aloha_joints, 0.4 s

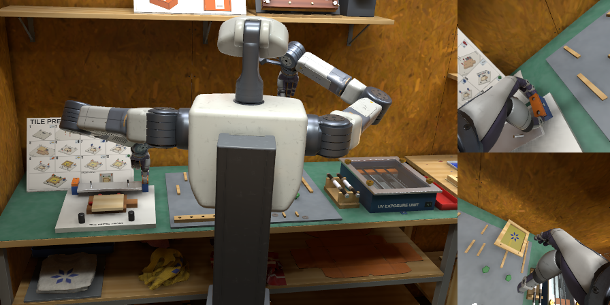R joints 91 33 -67 97 -119 95 -124, 611 -125 406, 0 0 -100, 100 0 0, 96, tips 15 -12 123, 21 106 124, 4 106 125, -13 107 122, -28 104 102. L joints 79 63 -109 91 44 -40 69, 595 397 74, 0 -1 -100, -98 -21 0, 50, tips 15 -15 124, 23 -80 125, 6 -80 125, -10 -42 56, -22 -41 51. Torso joints 820. Base. Camera -1159 2 869, 93 3 -36, 5 -100 4
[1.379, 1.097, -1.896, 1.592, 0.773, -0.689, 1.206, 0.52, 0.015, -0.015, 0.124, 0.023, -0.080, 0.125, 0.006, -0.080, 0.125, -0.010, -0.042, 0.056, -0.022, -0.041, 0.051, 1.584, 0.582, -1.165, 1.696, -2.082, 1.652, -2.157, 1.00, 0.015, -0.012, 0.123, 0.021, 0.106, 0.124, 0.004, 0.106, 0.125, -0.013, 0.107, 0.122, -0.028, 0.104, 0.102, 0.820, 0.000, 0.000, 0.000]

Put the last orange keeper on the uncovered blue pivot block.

[1.350, 1.076, -1.894, 1.558, 0.757, -0.666, 1.220, 0.37, 0.018, -0.047, 0.116, 0.022, -0.064, 0.122, 0.006, -0.064, 0.121, -0.011, -0.043, 0.056, -0.021, -0.041, 0.052, 1.584, 0.576, -1.168, 1.685, -2.084, 1.649, -2.161, 1.00, 0.015, -0.012, 0.123, 0.021, 0.106, 0.124, 0.004, 0.106, 0.125, -0.013, 0.107, 0.122, -0.028, 0.104, 0.102, 0.820, 0.000, 0.000, 0.000]
